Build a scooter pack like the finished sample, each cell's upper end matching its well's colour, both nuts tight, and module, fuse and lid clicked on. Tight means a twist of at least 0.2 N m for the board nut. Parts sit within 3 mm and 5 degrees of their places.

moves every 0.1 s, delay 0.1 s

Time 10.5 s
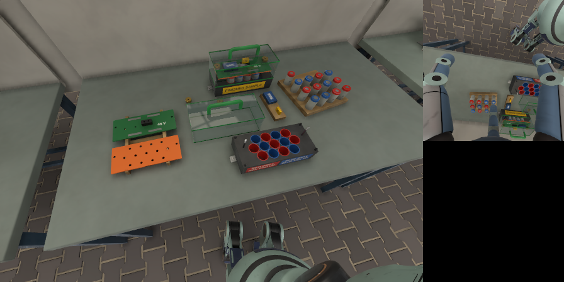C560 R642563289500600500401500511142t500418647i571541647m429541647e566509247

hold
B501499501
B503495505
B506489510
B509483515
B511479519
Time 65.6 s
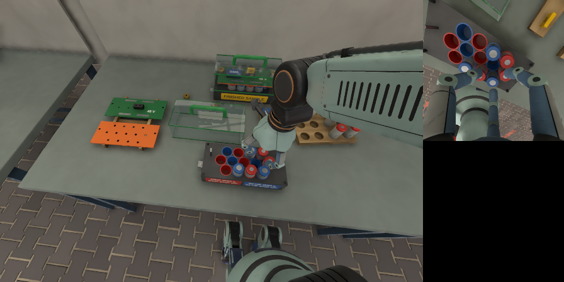C560 R541610306499600500600501493045t500469647i526515646m474515647e557505232

R559501525500497499500
R559501524500497499500
R559501524500497499500
R559501524
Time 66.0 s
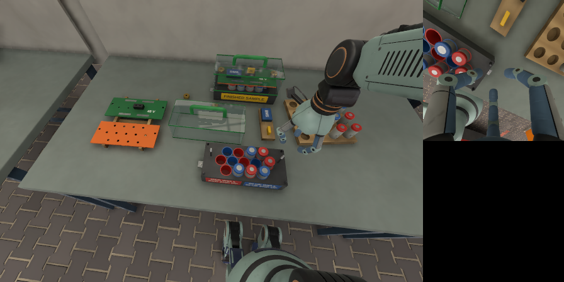C560 R566610317498600500600502497045t500469647i526515646m474515647e555506241

R559501525500498498500
R559501525500497498500
R559502525501497499500
R558503524501497499500
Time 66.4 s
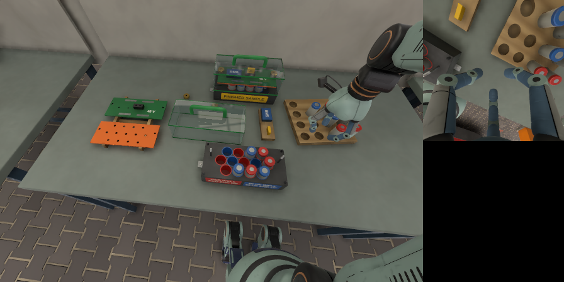C560 R591610327499600499600501500045t500469647i526515646m474515647e561511255

R552508522500497499500
R544515519
R528521512
R512522505
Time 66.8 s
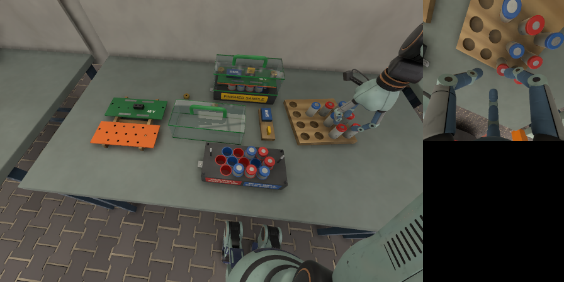C560 R614613337499600500600501504045t500469647i526515646m474515647e572518268

R503514501
hold
hold
hold
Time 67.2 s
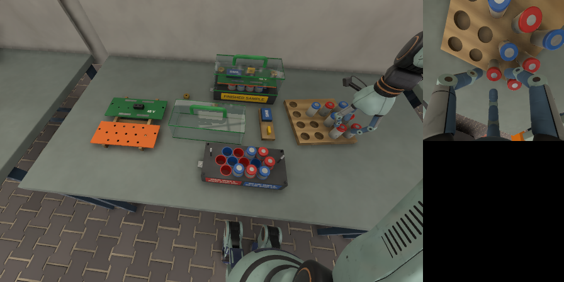C560 R617619338500600500600500504045t500469647i526515646m474515647e575521272

R500507501t500505500i496498500m504498500
R500513501
R500514500t500505500i496498500m504498500
R500511500t500505500i496497500m504498500
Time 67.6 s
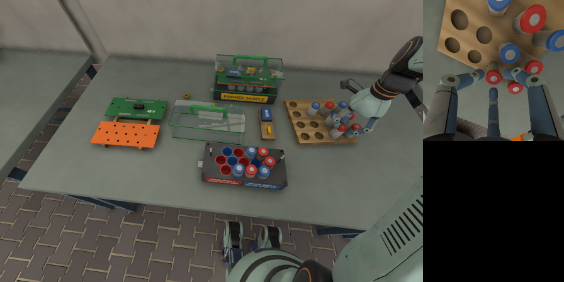C560 R617622338500600500600500504037t500474647i523514646m477513647e575522272

R500506500t500505500i496497500m504498500
R500502500t500505500i496497500m504498500
Rt500501500i496498500m504497500
Rt500503498i496498498m504497498
Rt500509496i489494495m511493495
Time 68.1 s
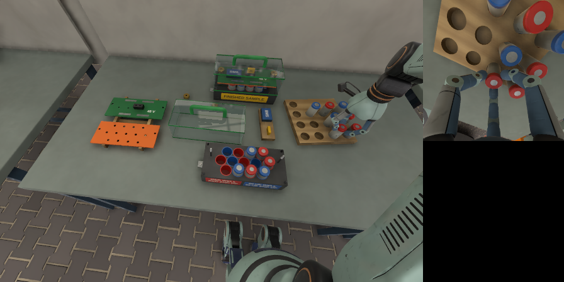C560 R617625338500600500600500504029t500478647i520511647m480512647e576522273

Rt500515493i483490490m517490490
Rt500516493i482489490m519489490
R500498500t500515493
R500488500m518490490
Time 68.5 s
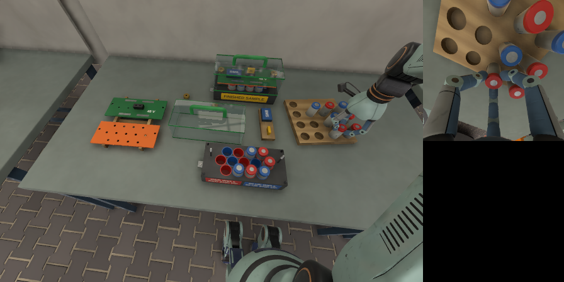C560 R617625338500600500600500504026t500480646i518511646m481511646e576522273

R500476500
R500463500
R500451500
R500443500
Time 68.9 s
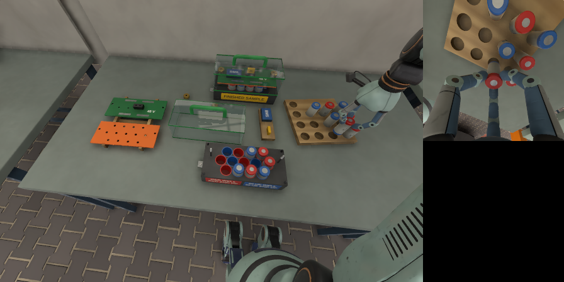C560 R617612338500600500600500504026t500480646i518511646m482511646e574520270

R500440500
R498439499
R492442498500501500500
R471463493500502500500
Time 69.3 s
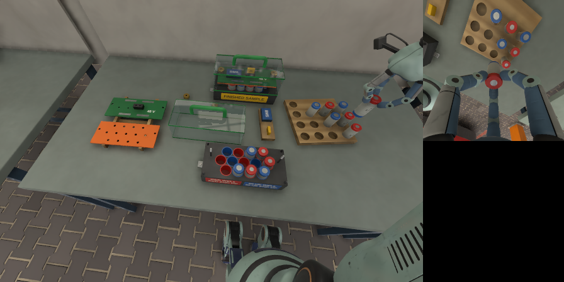C560 R616586338500600500600500504026t500480646i518511646m482511646e571516265

R450484488500502500500
R440495485500502500500
R439499485500503501500
R440500485500503501500
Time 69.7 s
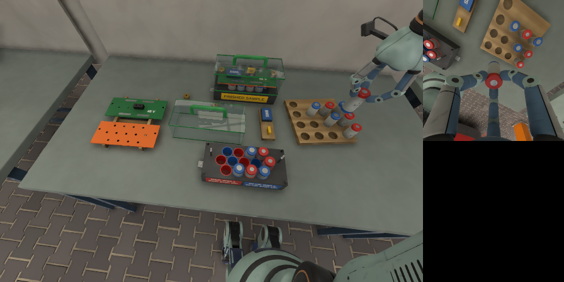C560 R595579333501600501600499501026t500480646i518511646m482511646e562510255

R440500485499502501500
R438500485499502501500
R439500485500502501500
R439500485500503501500
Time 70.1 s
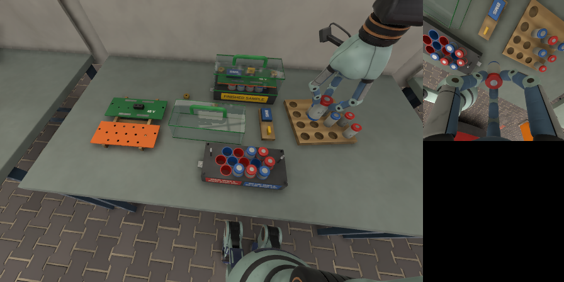C560 R569579326501600500600499497026t500480646i518511646m482511646e556507242

R439500485500503501500
R439501486500502501500
R438501486500502501500
R439504485500502501500m517488490
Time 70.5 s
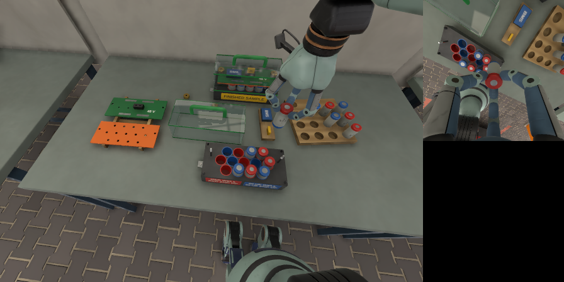C560 R543579319501600500600499493026t500480646i518511646m482511646e556505234

R445510487500502501500
R464531492500502501500
R485551497
R497556499499501502500
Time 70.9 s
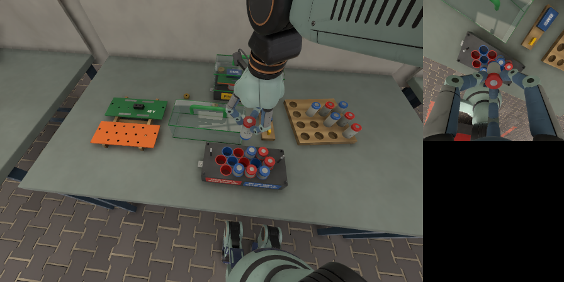C560 R524588314501600501600499491026t500480646i518511646m481511646e558506236

R500551500
R500539500
R500527500
R500514500
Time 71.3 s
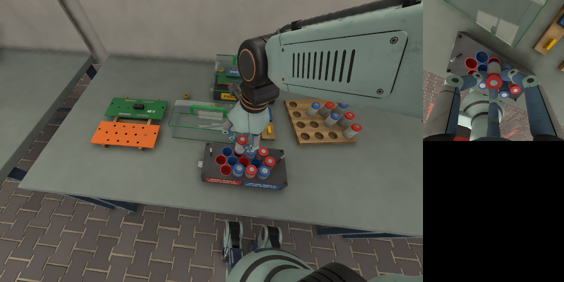C560 R523608314500600500599500490026t500480646i518511646m481511646e555507243

R500504500
hold
hold
R500501500
R500503500
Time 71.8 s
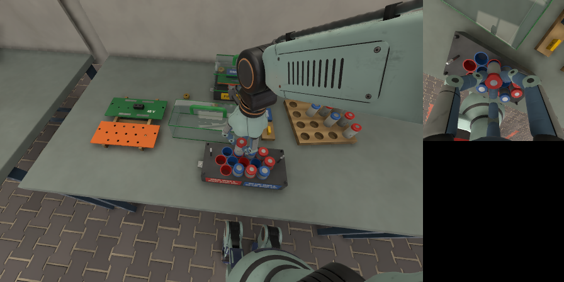C560 R523611314499600500599501490026t500480646i518511646m481511646e554507244

R500505500
R500505500
R500505500
R500505500
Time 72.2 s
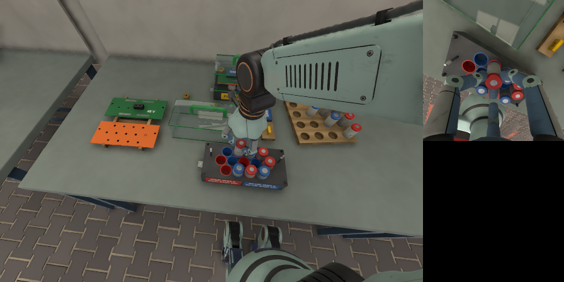C560 R523613314499600500599501490026t500480646i518511646m481511646e554507245

R500505500
R500505500
R500505500
R500506500
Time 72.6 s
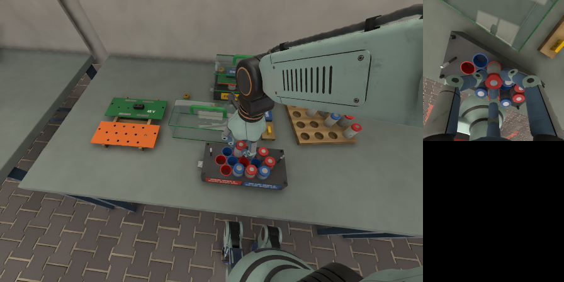C560 R523615314499600500599501490026t500480646i518511646m481511646e553508246

R500506500
R500505500
R500505500
R500505500
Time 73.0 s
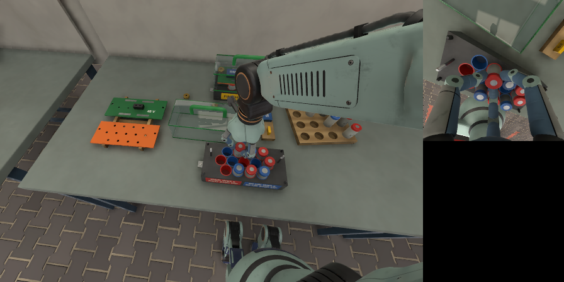C560 R523618314499600500599501490026t500480646i518511646m481511646e553508248

R500505500
R500505500
R500505500
R500505500
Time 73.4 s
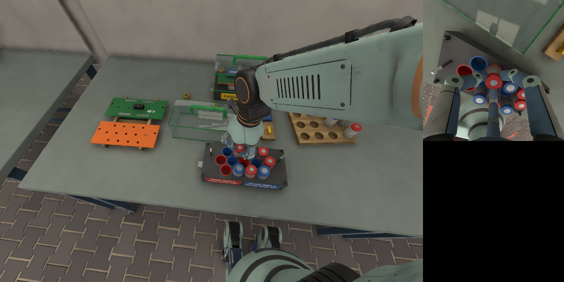C560 R523620314499600500599501490026t500480646i518511646m481511646e552508249

R500504500t500514494i483488490m518490490
R500502499
hold
R500500500
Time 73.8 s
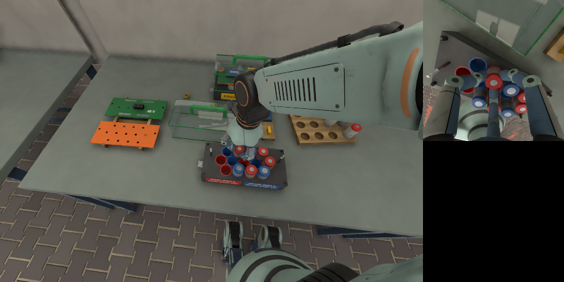C560 R523622314499600500599501490026t500480646i519510646m482511646e552509250

hold
Rt500509497i489493495m510493495
Rt500501499i498499499m502499499
R500499500t500498500i501501500m499501500
Rt500497500i503502500m497502500
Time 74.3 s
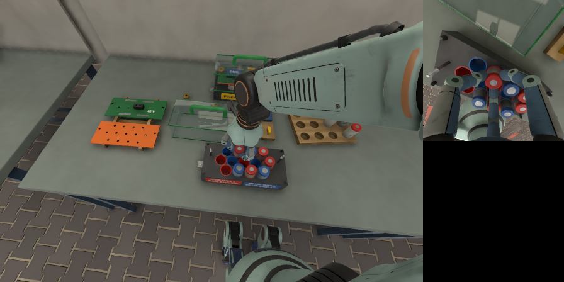C560 R523622314499600500599501490027t500479647i519510646m481511646e552509250

R500496500t500492500i506504500m493504500
R500486500i507504500m493504500
R506479501i504503500m495502500
R520478504500499500500
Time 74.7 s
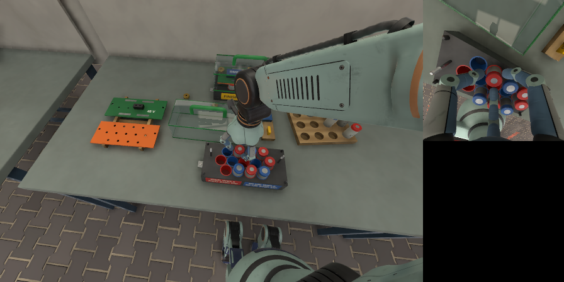C560 R523619314499600500599501490041t500471647i525514646m476515646e553508248

R536483508
R548492511500498499500
R555498513500497499500
R558500513
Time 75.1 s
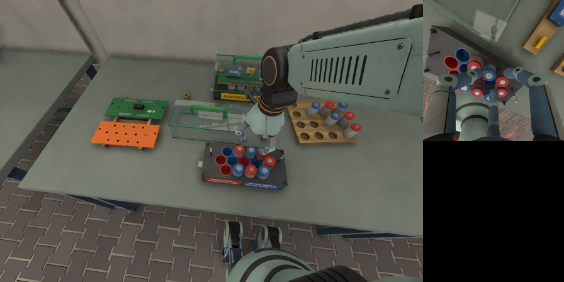C560 R537612317499600500600501492045t500470646i526515646m473515646e555507244

R559501513500498499500
R559500513500498499500
R560500514500498499500
R559501514500497499500
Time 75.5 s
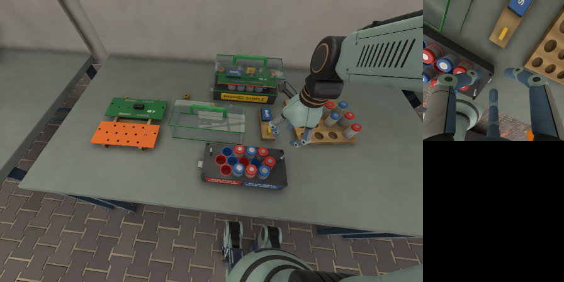C560 R563612323499600500600501495045t500470646i526515646m473515646e556508247

R559501513
R559501513500498499500
R559501513500497499500
R559501514
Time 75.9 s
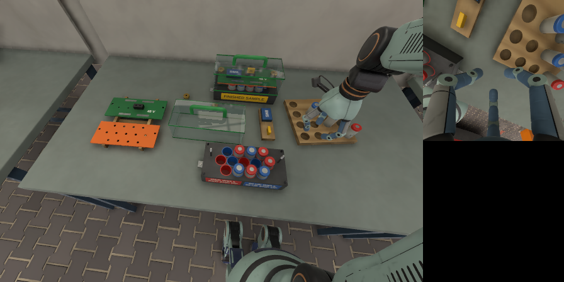C560 R588612329499600500600501498045t500470646i526515646m473515646e561511256

R558501514500498499500
R559501513501498499500
R556502512501498499500
R550505511500498499500
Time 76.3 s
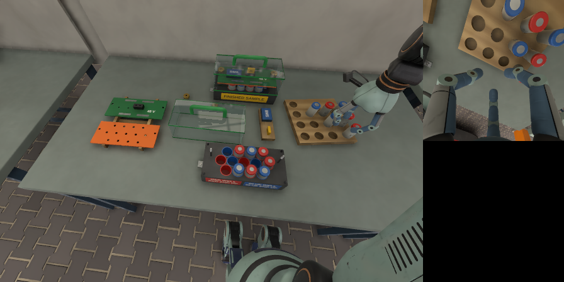C560 R614612335499600500600501502045t500470646i526515646m473515646e572517267

R539510509500498499500
R521517505
R507517502
R501510500
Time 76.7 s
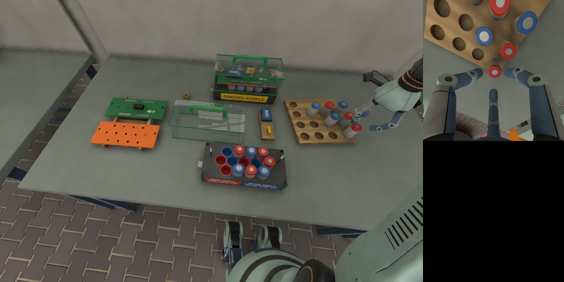C560 R630616339499600500600501504045t500470646i526515646m473515646e581524274

hold
hold
hold
R500507500t500505500i496498500m504498500
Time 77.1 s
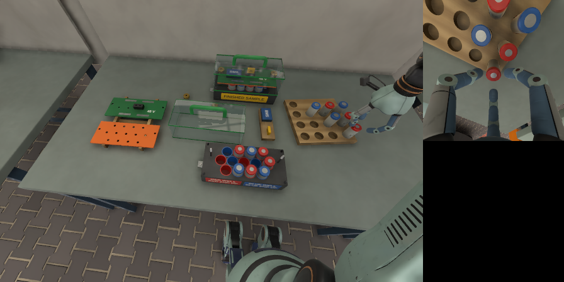C560 R631619339500600500600500504045t500470646i526515646m473515646e582525274

R500513500
R500514500t500505500
R499511500t500505500i496498500m504498500
R499506500t500505500
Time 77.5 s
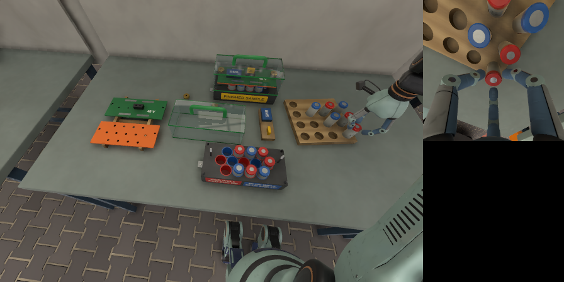C560 R631624339500600500600500504036t500475646i523513646m477513646e582526275

R500502500t500505500i496498500m503498500
Rt500499500i496498500m503498500
Rt500499500i501500500m504498500
Rt500505498i496497498m504498498
Rt500511496i489493495m511494495
Rt500512495i486492493m512493493
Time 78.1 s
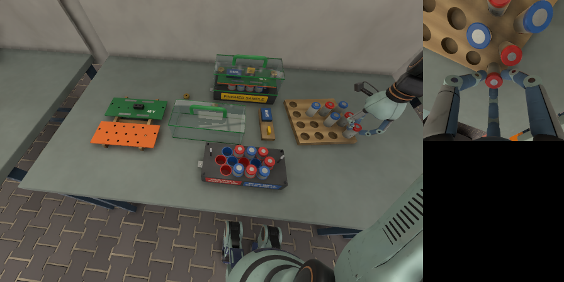C560 R631625339500600500600500504028t500479646i520512646m481511646e583526276

R500498500
R500489500t500510496
R500476500
R500462500m512493495
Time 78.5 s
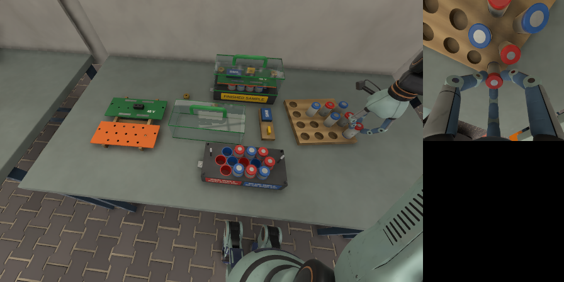C560 R631621339500600500600500504026t500480646i519511646m481511645e582526275

R500450500
R500443500t500512495i485492493m513492494
R500439500t500513494i484490492m516491492
R498439500500501500500t500515493i482489490m517490490
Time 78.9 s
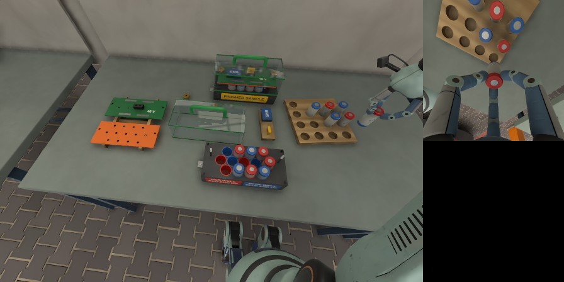C560 R631599339500600501600500504026t500480646i519512646m481511646e579522271

R492443498
R471462491499502500500m517490491
R451484484m517491491
R441496481500502500500
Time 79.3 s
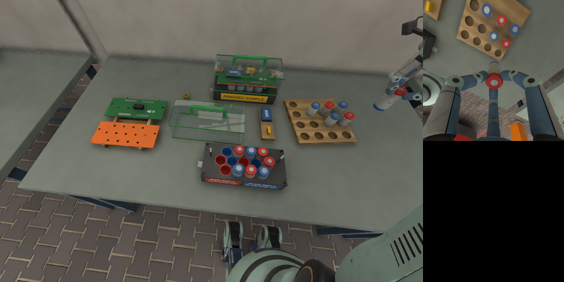C560 R622579336500600500600500502026t500480646i519512646m482511645e574518266

R440499480
R441500480500502501500
R441500480500502501500
R440500480499502501500
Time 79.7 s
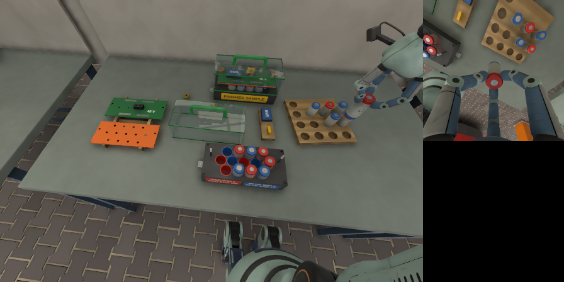C560 R596579327501600501600499499026t500480646i519511646m482511645e560509251

R440499480499502501500
R440499481500502501500
R440500481500502501500
R441500481
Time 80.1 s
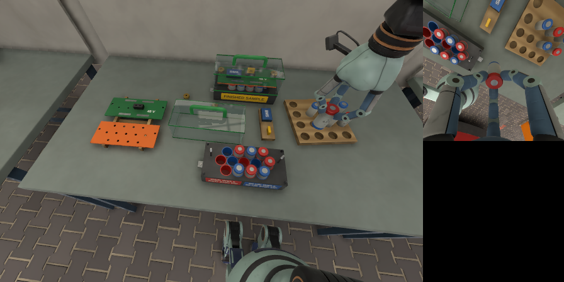C560 R570579318501600501600499497026t500480646i519511646m482511645e554506235

R440500481500502501500
R440500481500502501500
R440499481500502501500
R440499481
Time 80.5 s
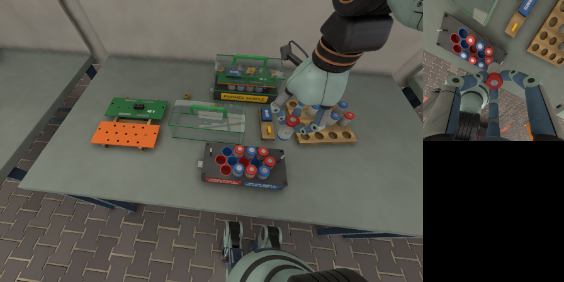C560 R544579309501600501600499494026t500480646i519511646m482511645e557505225

R440500481499502501500
R440503482
R444510483500502502500
R464531489
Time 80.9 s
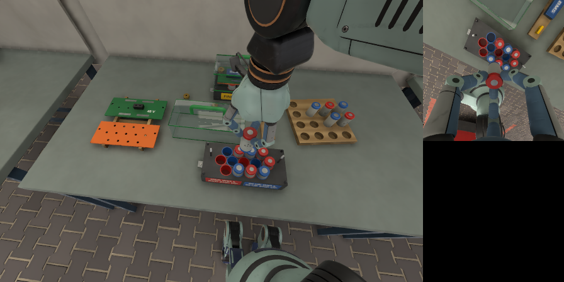C560 R519580301501600500600499492026t500480646i519511646m482511645e563505227

R485551496499501501500
R496556500
R499551500
R500539499
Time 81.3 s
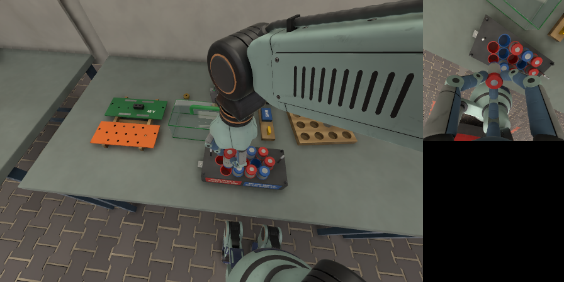C560 R512601299501600499599499490026t500480646i519511646m482511645e561506233

R500526500
R500514500
Rm517492492
hold
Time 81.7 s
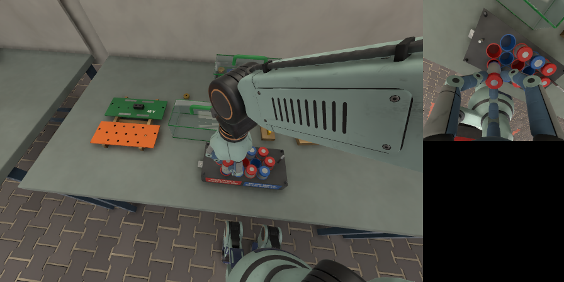C560 R512611298500600500599500490026t500480646i519511646m482511645e558506238

hold
R500500501
R500502501
R500504500
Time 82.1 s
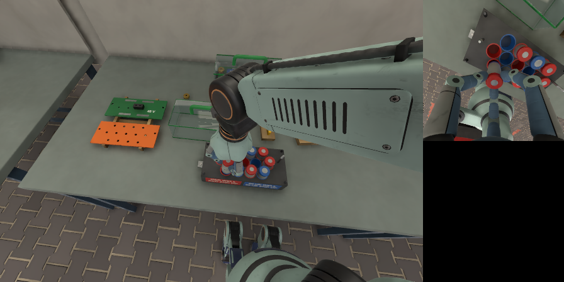C560 R512611299500600500599500490026t500481646i519511646m482511646e557506238

R499505500
R499505500
R500505500
R500505500
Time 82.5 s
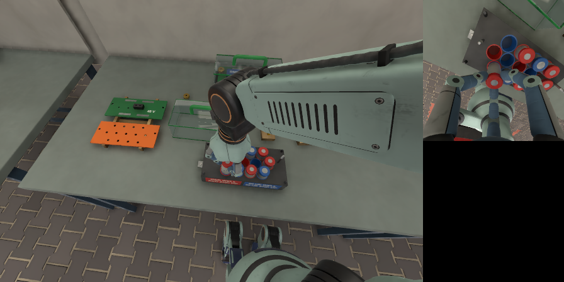C560 R512613299500600500599500490026t500481646i519511646m482511646e557506239

R500506500i481490490
R500506500
R500505500
R500505500
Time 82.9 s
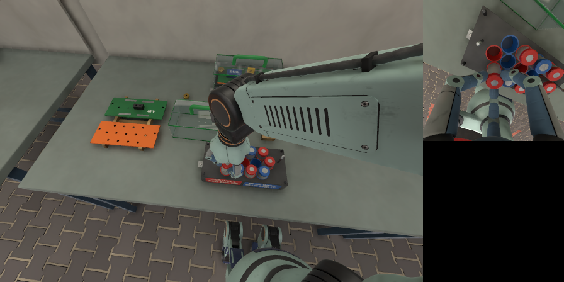C560 R512616299500600500599500490026t500481646i519512646m482512646e556506240

R500505500
R500505500
R500505500
R500505500
